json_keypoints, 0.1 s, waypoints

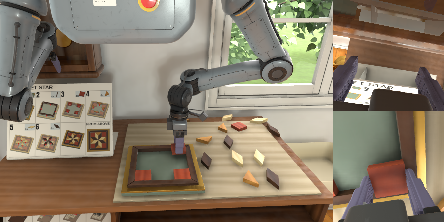R 130 -153 67, 0 0 -100, 100 0 0, 53. L 336 381 323, 56 0 -83, 0 -100 0, 94. Base. Camera -678 -65 595, 90 -5 -42, -5 -100 0
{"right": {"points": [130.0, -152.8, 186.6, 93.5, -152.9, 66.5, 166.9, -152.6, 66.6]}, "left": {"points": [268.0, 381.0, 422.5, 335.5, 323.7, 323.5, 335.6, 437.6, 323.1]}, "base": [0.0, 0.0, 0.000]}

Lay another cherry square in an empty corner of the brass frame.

{"right": {"points": [129.2, -152.2, 185.6, 97.7, -152.2, 65.5, 161.2, -152.0, 65.6]}, "left": {"points": [268.6, 379.6, 423.1, 335.5, 322.8, 323.3, 335.1, 436.8, 323.3]}, "base": [-0.5, -0.2, 0.000]}
